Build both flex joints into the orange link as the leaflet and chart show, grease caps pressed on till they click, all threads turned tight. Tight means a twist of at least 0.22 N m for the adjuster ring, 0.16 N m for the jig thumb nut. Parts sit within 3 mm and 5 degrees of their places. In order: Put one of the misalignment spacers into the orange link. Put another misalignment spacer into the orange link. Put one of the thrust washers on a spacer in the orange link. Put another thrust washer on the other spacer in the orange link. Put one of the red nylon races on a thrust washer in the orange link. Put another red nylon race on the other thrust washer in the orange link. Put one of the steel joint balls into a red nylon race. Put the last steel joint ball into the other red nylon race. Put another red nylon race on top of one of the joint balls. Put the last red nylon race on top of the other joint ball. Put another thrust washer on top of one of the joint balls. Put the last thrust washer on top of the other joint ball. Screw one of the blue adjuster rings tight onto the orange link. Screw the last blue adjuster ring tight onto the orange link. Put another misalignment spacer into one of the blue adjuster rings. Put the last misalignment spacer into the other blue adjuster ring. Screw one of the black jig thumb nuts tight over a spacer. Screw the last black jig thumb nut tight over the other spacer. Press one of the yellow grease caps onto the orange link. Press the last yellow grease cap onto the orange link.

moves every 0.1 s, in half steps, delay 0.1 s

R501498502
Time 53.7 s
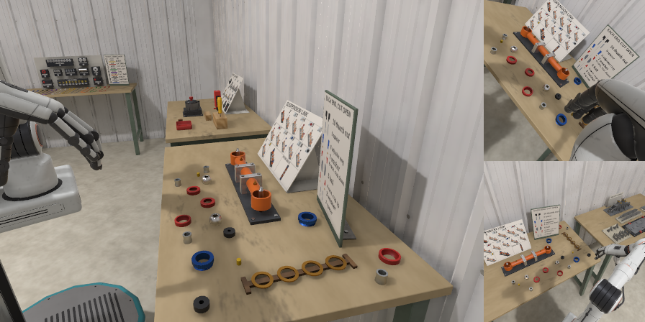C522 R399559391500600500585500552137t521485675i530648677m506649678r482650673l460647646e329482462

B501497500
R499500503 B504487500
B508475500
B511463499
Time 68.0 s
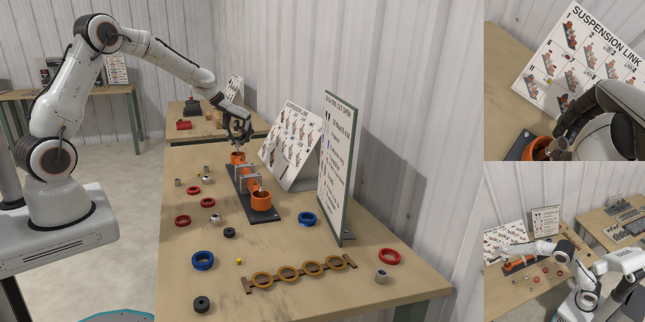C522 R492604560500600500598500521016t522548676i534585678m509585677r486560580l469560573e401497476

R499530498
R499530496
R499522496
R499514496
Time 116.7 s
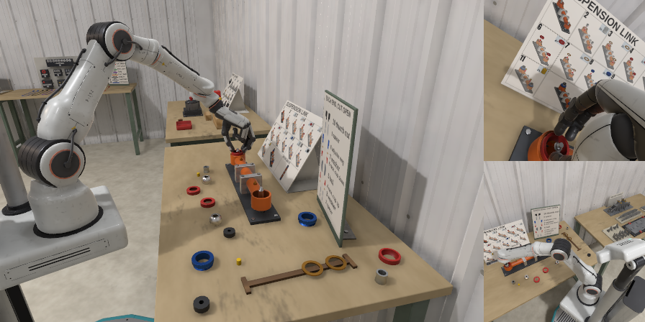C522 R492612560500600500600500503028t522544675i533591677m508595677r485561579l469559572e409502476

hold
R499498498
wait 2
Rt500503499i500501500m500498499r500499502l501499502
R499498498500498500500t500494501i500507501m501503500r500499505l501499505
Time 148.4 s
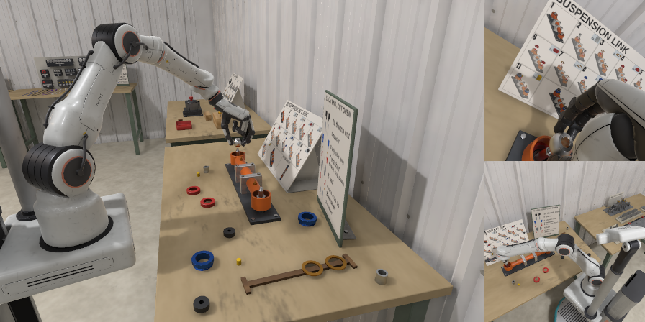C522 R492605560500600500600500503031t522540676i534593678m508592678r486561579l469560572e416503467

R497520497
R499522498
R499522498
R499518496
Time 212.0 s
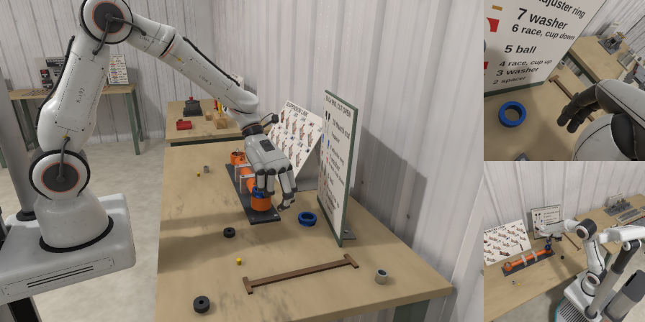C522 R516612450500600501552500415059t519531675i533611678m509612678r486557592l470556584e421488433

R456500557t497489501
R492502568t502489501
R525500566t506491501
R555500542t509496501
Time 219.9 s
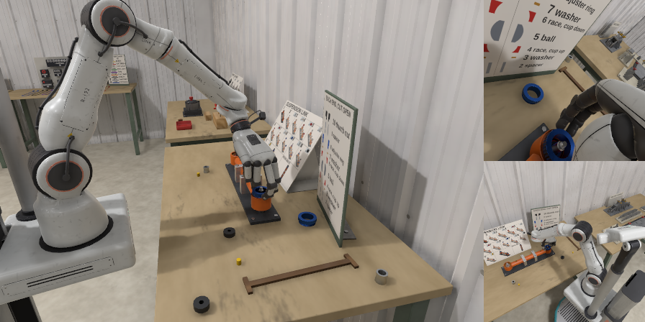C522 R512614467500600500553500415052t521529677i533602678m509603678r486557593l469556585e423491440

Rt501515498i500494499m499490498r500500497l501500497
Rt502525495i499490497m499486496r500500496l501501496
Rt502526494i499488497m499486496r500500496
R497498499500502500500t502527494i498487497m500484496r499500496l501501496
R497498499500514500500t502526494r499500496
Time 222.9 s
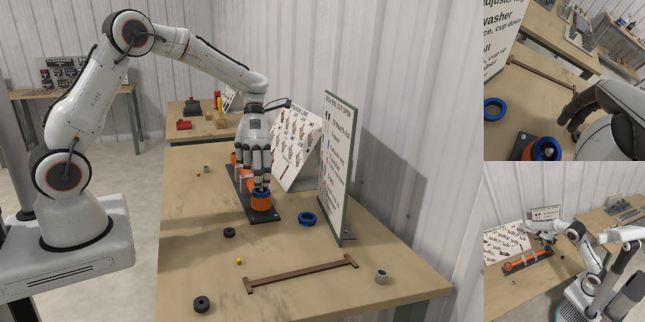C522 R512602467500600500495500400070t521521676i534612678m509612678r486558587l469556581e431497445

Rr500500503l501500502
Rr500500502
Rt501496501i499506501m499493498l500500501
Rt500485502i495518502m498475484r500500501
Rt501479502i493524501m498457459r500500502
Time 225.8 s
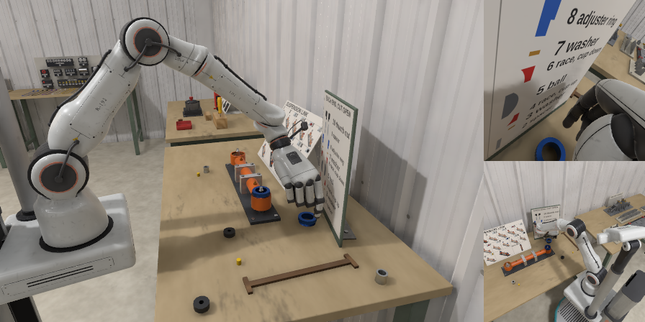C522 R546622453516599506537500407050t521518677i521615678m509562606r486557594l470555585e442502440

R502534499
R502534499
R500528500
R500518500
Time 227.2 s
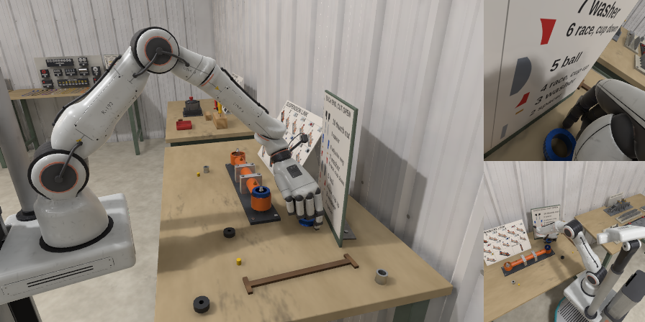C522 R547632453516599506537500407044t521522677i522611678m509562606r486557594l470556585e446507442

Rt500511500i500488500
Rt500499500i500499500
Rt500502499i500496499m500500498r500500498l500500499
Rt501504499i501494499m500499495r500500496l501500496
Rt500506499r500500496
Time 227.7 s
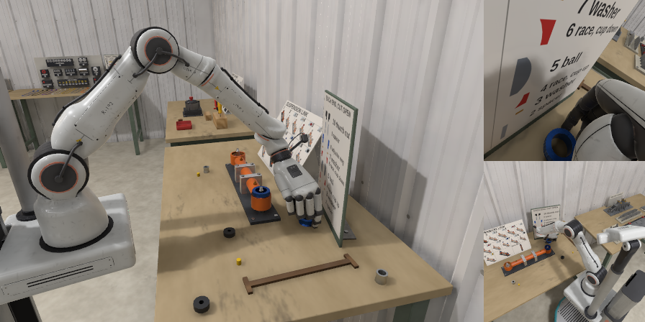C522 R547632453516599506537500407034t521528677i521604678m509562604r486557593l470556584e446507442

Rt500507499i500493499m500500495r500500496l501501496
Rt500508499i500493499m500500495r499500496l501501496
Rm500500496r499500496
Rm500500496r500501496l500501497
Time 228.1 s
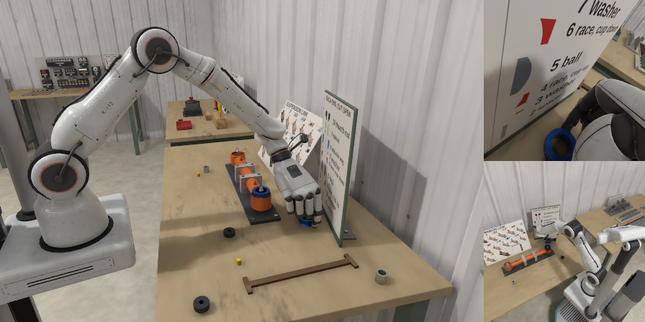C522 R547632453516599506537500407032t521529677i521603678m509561597r486557587l470557578e446507442

Rt500507499m500501496r500501496l500501497
R496498501
R491496505m500501497r499502498l500501498
R485496512
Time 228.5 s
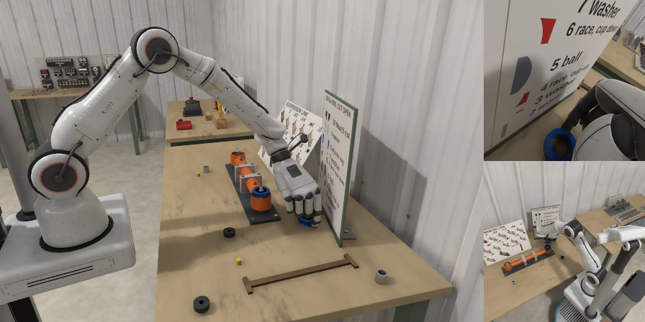C522 R547632454516599506537500407033t521529677i521603678m509562593r486558583l470558575e446507442

R477498519
R475500519
R482500515
R490500508
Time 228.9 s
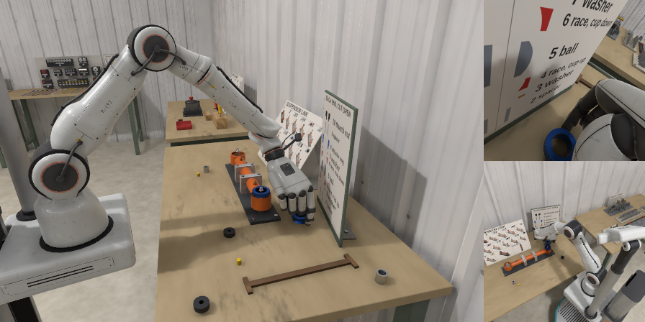C522 R542632458516598506537500407033t521529677i521603678m509563591r485560582l469558574e444506444

hold
R497500499
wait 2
Rt500503500i501496500
Rt499500500i500499500
Rt500499500i500501500
Rt500498500i500502500
Rt500498500i500502500
R499496498t500497500i500503500
R499484498t500490500i500508500m500499505r500499503l501498503
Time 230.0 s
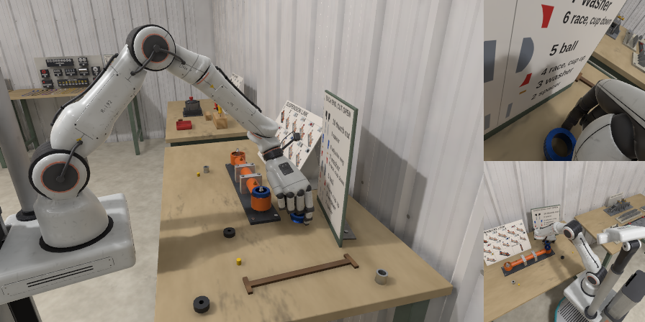C522 R542632458516599506537500407036t522527677i521606678m509563591r485560582l469558574e443506444

R499468498t500490500i500508500m500500509l501497504
R497460499t500494500m500500509r501496505l501497505
R498462501m500500508r501497505l501498504
R500476500r500498504l500500502
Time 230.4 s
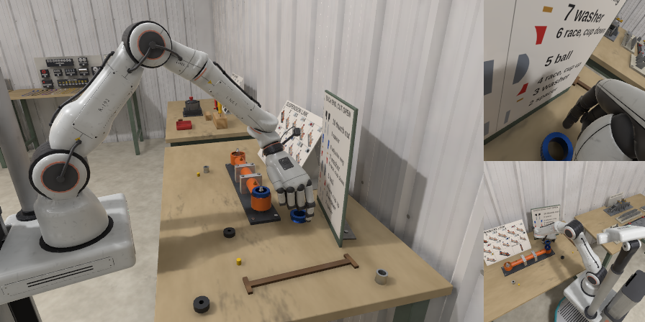C522 R541626458516598506537500407049t522518677i521614678m509562601r486556587l470555579e440502442

Rr500500503l501500503
Rm499500501r500500502
Rr500501502l501500503
Rm500500501
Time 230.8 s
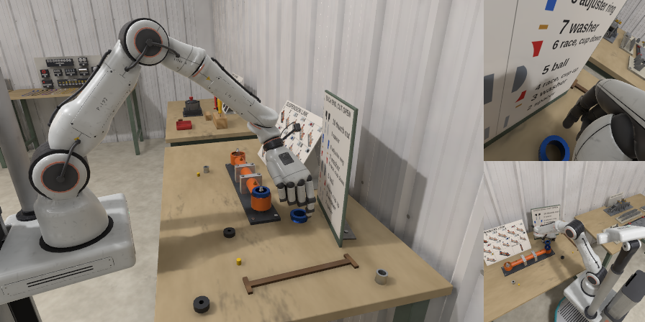C522 R542624458516599506537500407049t521518677i521615678m509562604r486556591l470555582e440502442

Rt500497501i501506501m500500507
Rt500486502i505513502m499504529r500500501
Rt500479501i507525500m498533559
Rt501477499i508522499m500567560r500501501
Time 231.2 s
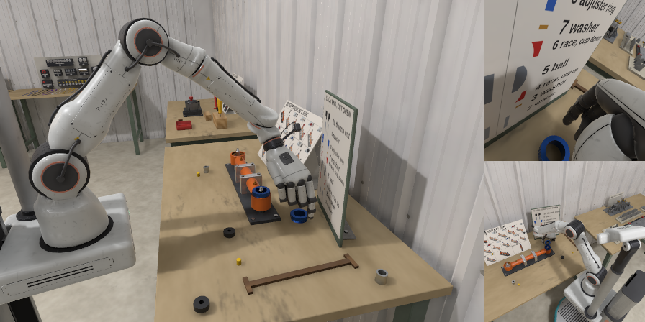C522 R542624458516599506537500407075t521504679i526631680m507568641r486556593l470555584e440502442

Rt500481497i508513499m502578537l500501501
Ri505509498m502552511
Rm501524500
hold
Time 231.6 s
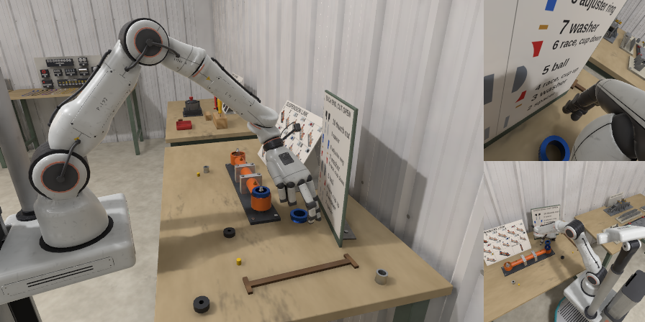C522 R542624458516599506537500407137t521485676i533646678m509645678r486557594l470556585e440502442

Rt500499500
R497496499t500507501i500494501m500496500
R497488499498494505500t500511501i500488501m500490500
R496480499496488512500t500514501i500486500m500487500
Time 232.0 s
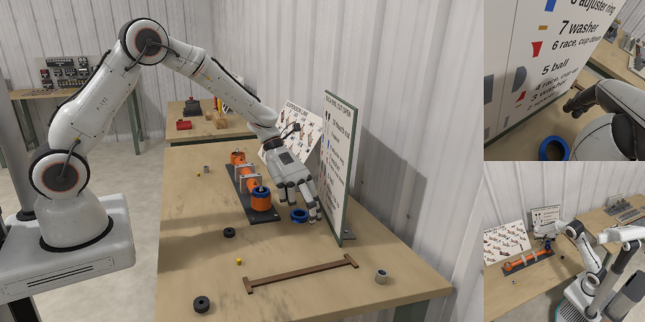C522 R541624458515599506538500407137t521488676i533644678m509646678r486557594l470556585e440502442

R494478500494484515500i500489500m500487501
R491482499493484515500i500488500m500487500
R494486500492484513500i500487500m500488500
R496488499493486511500t500502498i500488500m500488500
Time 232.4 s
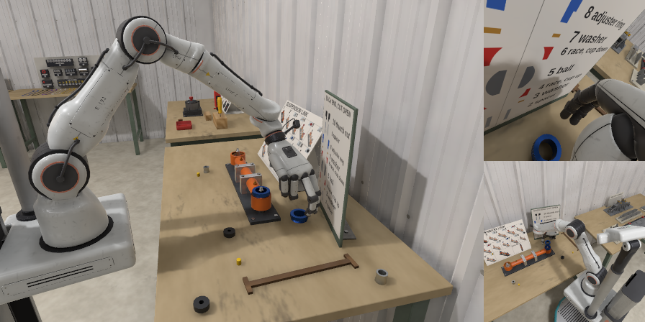C522 R540619458503600501550500413104t522500677i533624678m509627678r486557594l470556585e439501441

R496494499496492508500t500508500i500495500m500495500
R497498499t500512500i500497500m500495500
Rt500512500m500496500
Rt500502500i500497500m500497500
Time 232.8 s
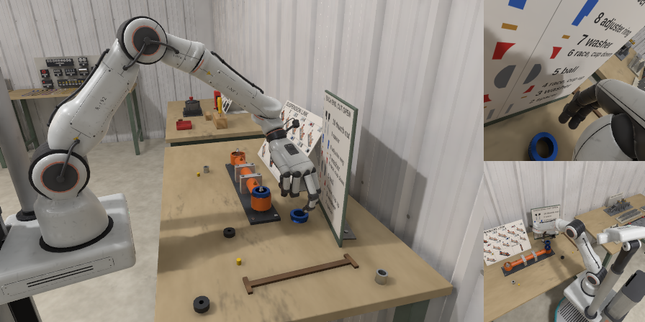C522 R539619458500600500553500415088t522510677i533618678m509620678r486557594l470556585e440501441

Rt500499500i501499500
R502502499t500504500i501495500m500495500
R506510500t500511500i500495500
R510520499i500495500m500495500
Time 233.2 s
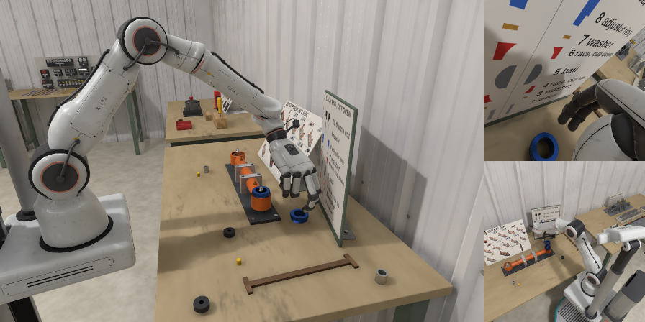C522 R540620459500600500553500415079t522514677i534614678m509615678r486557594l470556585e440502442

R510530499t500504500i500497500m500496500
R508538497i500499500m500499500
R504540499t500506499i499496500m500496499r499500498l500500498
R499532498t500501500i500499500m500499500r499500500l500499500
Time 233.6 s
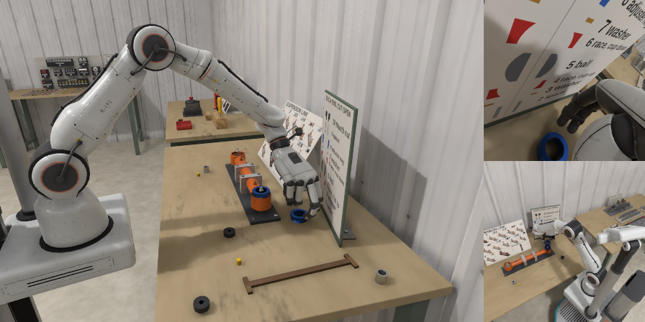C522 R542627458499600500553500415068t522521677i534610678m509611678r486557593l470556585e444505443

R497520499t500506500i500497500m500496500r500500499l500500499
R497508499t500498500i500502500m500501500r500500501l500500501
Rr500500501
Ri500502500
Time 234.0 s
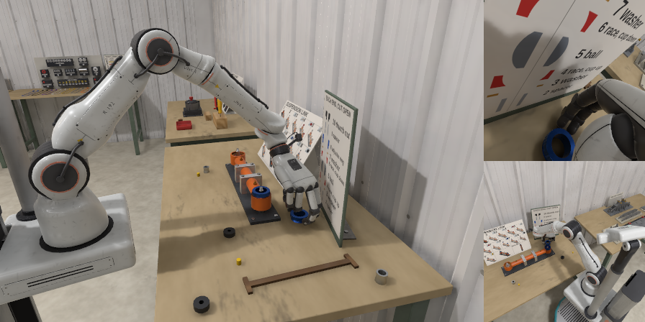C522 R542631458500600500553500415063t522525676i533609678m509609678r486557593l469556584e446507444

Rt500499500
hold
Rt500505500i500495500m500496500
hold
Rt500505500i500495500m500496500
Rt500504500i500495500m500496500
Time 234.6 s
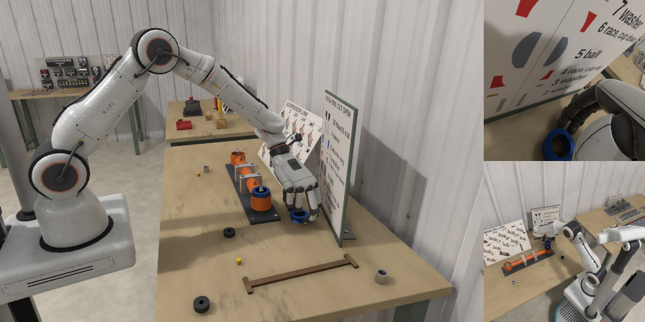C522 R542631458500600500553500415059t522526676i533606678m509607678r486557594l469556585e446507444

Ri500495500m500496500
Rt500503500i501500500m500496500
Rt500499500i500501500m500496500
Rt500501500i500499500m500501500
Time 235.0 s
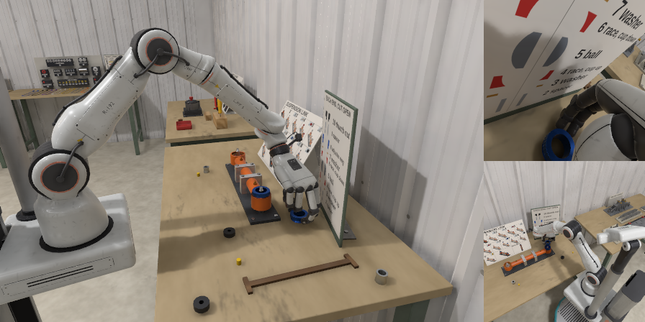C522 R542631458500600500553500415053t522528677i534603678m509602678r486557594l469556585e446507444

Rt500506499i499495499m500498499r500500499l501500499
Rt501513498i499493499m500496499r500500496l501501496
Rt501516497i499492498m500493498
Ri499492499r500500496l501501496
Ri499491499r500500496l501501497
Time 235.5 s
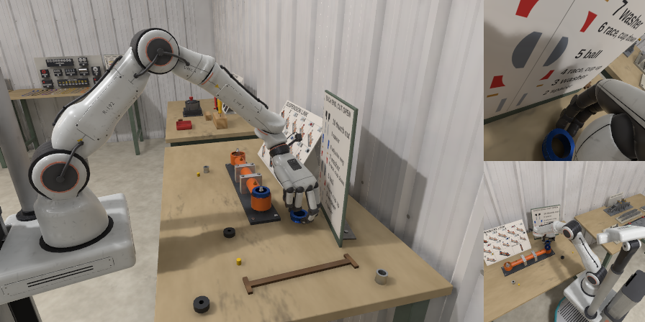C522 R542631458500600500553500415050t522530676i534601678m509601677r486557590l470556581e446507444

Rr500501496l501501497
Rr500501496l500501497
Rr500501496l500501497
hold
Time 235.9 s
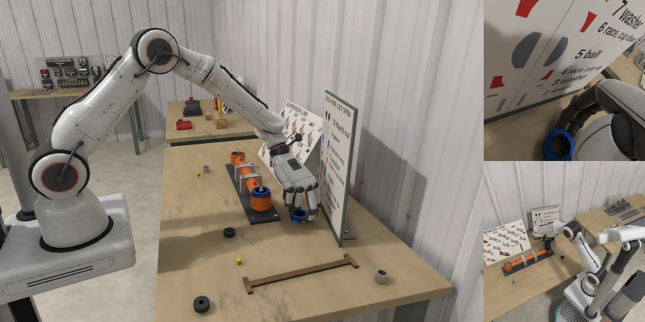C522 R542631458500600500553500415050t522530676i534601678m509601677r486558584l470558576e446507444

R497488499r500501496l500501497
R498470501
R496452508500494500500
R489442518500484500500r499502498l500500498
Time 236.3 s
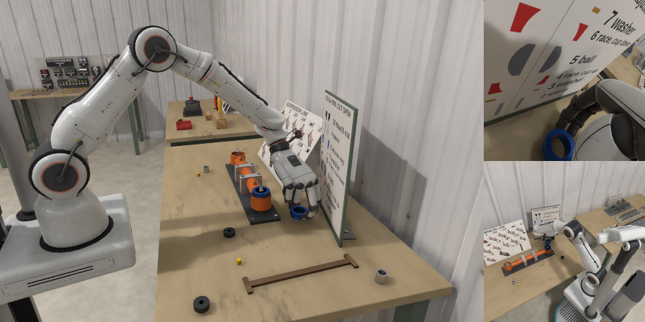C522 R541626459500600500554500416050t522530676i534601678m509601677r486559581l469559573e443505443

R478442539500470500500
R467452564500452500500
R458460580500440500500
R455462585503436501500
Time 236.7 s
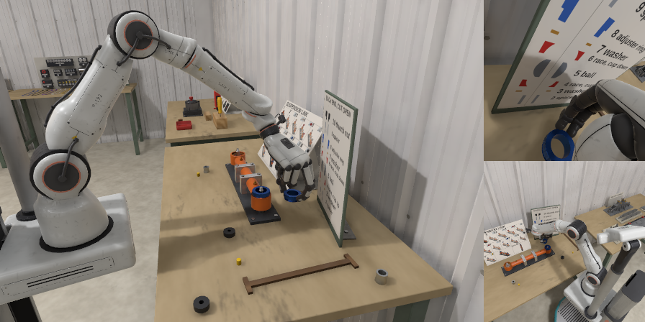C522 R536616470500600499575499434049t522531676i534601678m508601677r486560579l469559572e435498442

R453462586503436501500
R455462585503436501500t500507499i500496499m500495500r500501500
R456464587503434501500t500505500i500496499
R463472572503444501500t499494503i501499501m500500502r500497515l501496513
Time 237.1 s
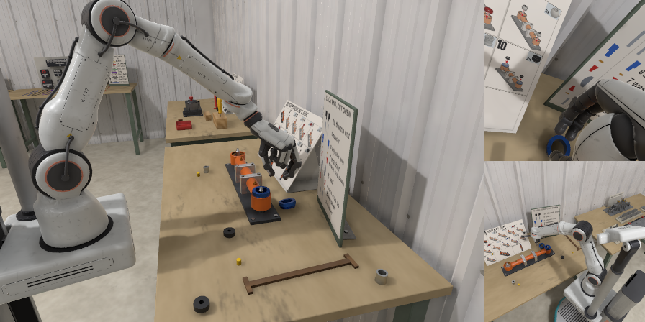C522 R526608489500600499598500478026t522546674i533592677m509593676r486561579l469559572e423491439

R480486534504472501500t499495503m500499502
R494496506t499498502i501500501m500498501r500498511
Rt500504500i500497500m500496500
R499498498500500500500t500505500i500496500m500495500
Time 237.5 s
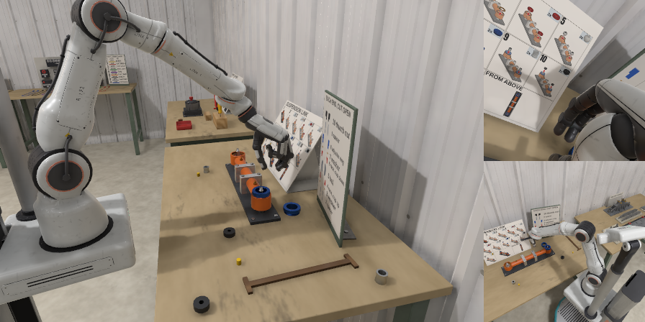C522 R523605497500600500600500497027t522542677i534591678m509591678r486557594l469555585e419489438

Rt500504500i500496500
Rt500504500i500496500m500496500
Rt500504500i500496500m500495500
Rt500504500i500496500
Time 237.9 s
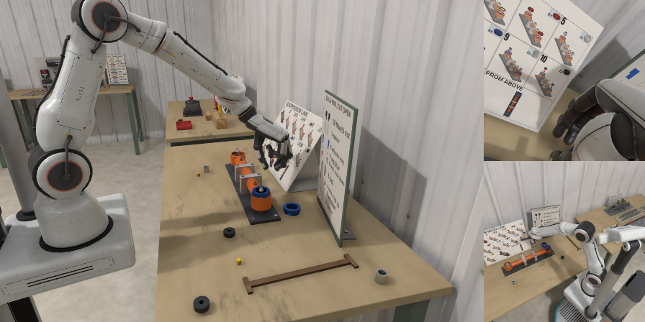C522 R523605497500600499600500497017t522548676i534585678m509586678r486557594l469555585e419489438

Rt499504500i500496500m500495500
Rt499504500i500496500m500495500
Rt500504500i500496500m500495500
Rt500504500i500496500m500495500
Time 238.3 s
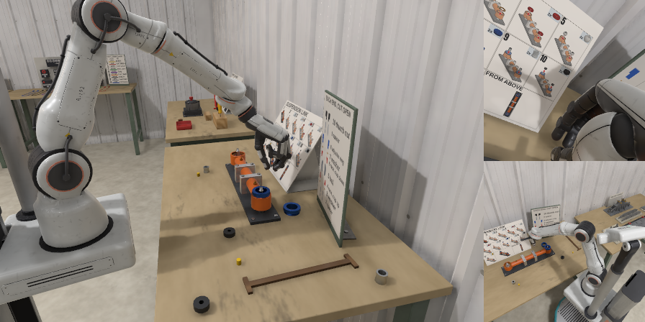C522 R523605497500600499600500497006t521553677i534580678m509579678r486557594l469555585e419489438

Rt500504500i500495500m500495500
R500500494500504500500t500494500i500505500m500507500
R505504484500512500500t500487500i500513500m500514500
R512512468500524500500t500483500i500518500m500518500
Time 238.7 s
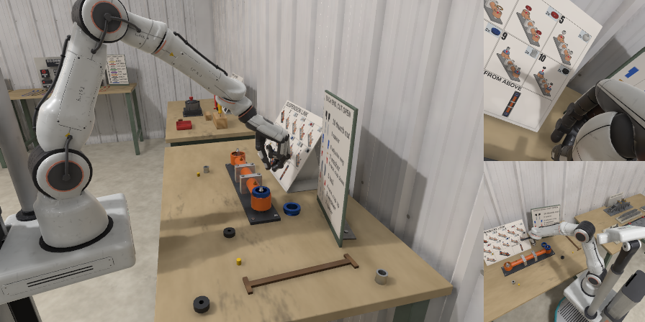C522 R523606496500600499600500495006t521553677i534580678m509580678r486557594l469555585e419489438

R520522447500540500500t500482500i500517500m500518500
R524528435500552500500t500482500i500517500m500517500
R527532431500556500500t500482500i500517500m500517500
R529530431499556498500t500483500i500517500m500516500
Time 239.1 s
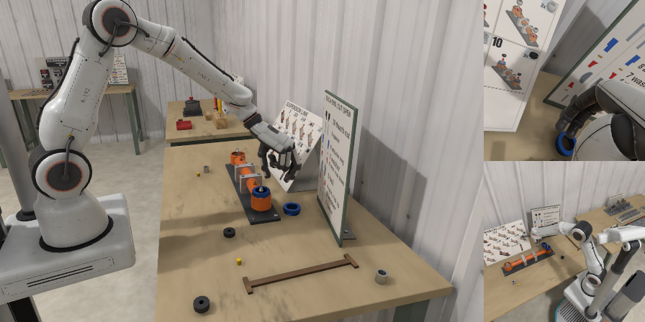C522 R529612483499600500591501458058t521527677i534606678m509606678r486557594l469555585e426493440

R528532429497556499500
R523526439497550499500
R518520454497536499500
R509510471497522499500
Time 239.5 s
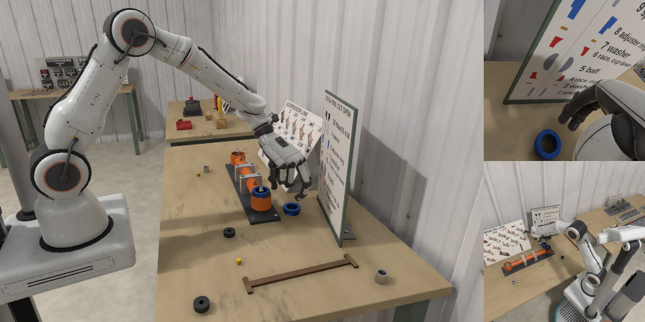C522 R534618470500600501570500429080t521516677i534617678m509617678r486557594l469555585e434498443

R504504486498510501500
hold
hold
hold
R504506501t500506500i500495500m500496500
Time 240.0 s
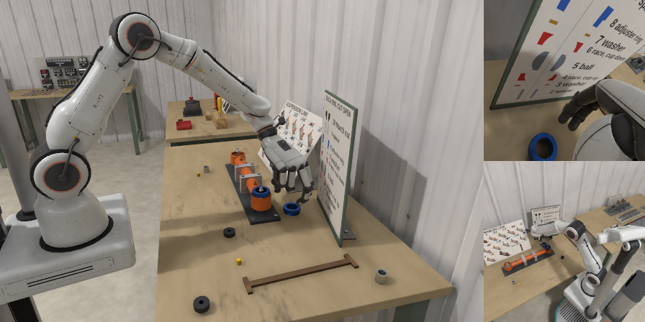C522 R535619468500600500567500425080t521516677i534617678m509617678r486557594l469555585e435499443

R509516501t500507500m500495500
R511528501i500495500m500495500
R509534501i500499500m500499500
R504538501t500509499i499495500m500496499r500500497l501501497
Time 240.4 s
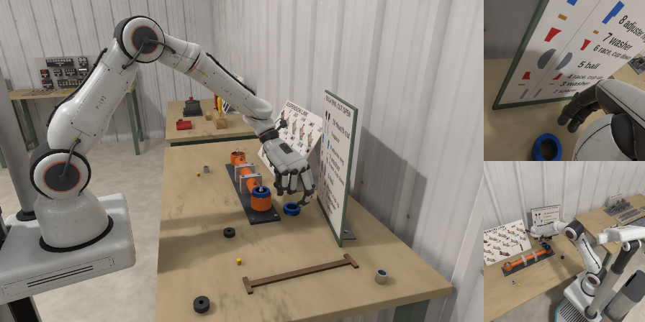C522 R537622469499600500567500426069t521522677i534612678m509612678r486557594l469555585e438501444

R500536500t500501500i500499500m500499500r500500499l501500500
R497526499t500506500i500496500m500495500r500500498l501500499
R497514499t500496500i500501500m500500501r500500502l500500502
Rl500500501
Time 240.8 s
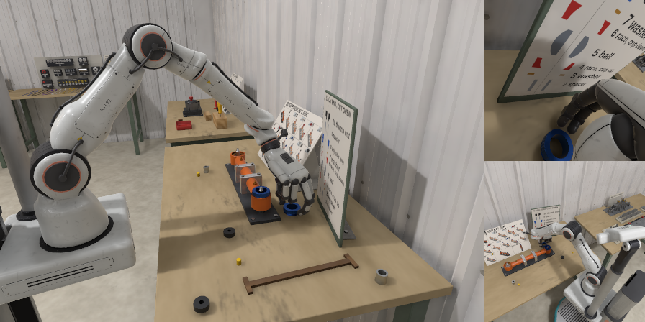C522 R537630469499600499567500426062t521526676i534609678m509609678r486557592l470555584e441505446

hold
hold
hold
Rt500503500i500498500m500496499
Rt500505500i500495500m500494499
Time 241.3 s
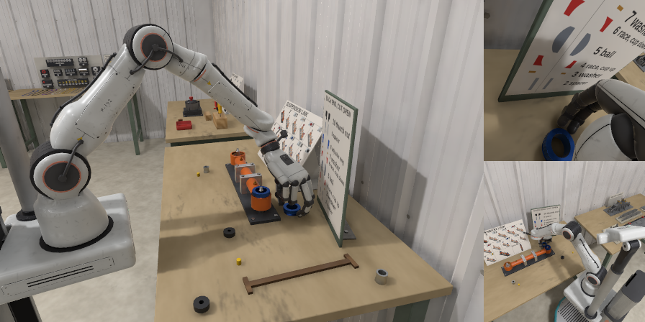C522 R537631469500600500567500426065t521523676i533610678m509609678r486557594l470555585e441505447

hold
Rt500504500i500495500m500496500
Rt500503500i500495500m500496500
Rt500503500i500495500m500496500
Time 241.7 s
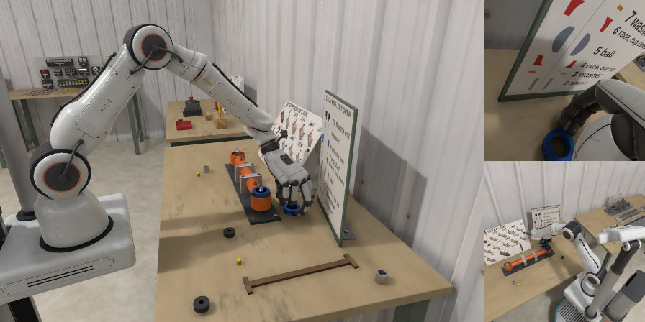C522 R537631469500600500567500426055t521528676i533605678m508604677r486557594l470555585e441505447

Rt500499500i500495500m500501500
Rt500503500i500499500m500499500r500500499
Rt501509499i500498499m500497499r500500497l500501497
Rt501516497i499495498m500493498r500500496l501501496
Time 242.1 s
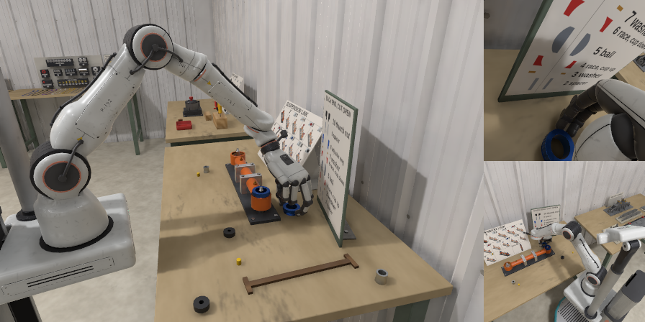C522 R537631469500600500567500426053t521528677i534601678m508602678r486557593l470555585e441505447

Rr500500496
Rt501515497i499492499m500492498r500500496l501501496
Rt501514498r500500496
Rr500501496l501501497
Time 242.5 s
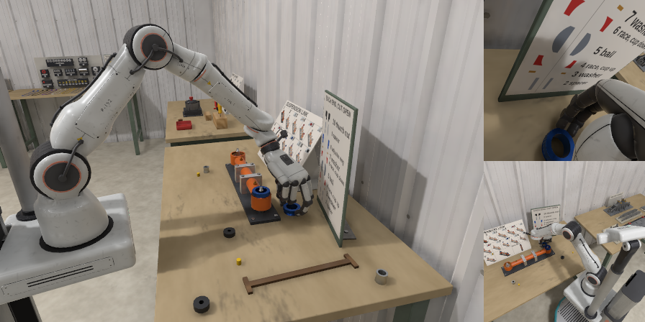C522 R537631469500600500567500426050t522531676i534601678m508602678r486557588l470557579e441505447

Rr500501496l500501497
R499496498
R497478499r499501496l500501497
R497458503502498499500
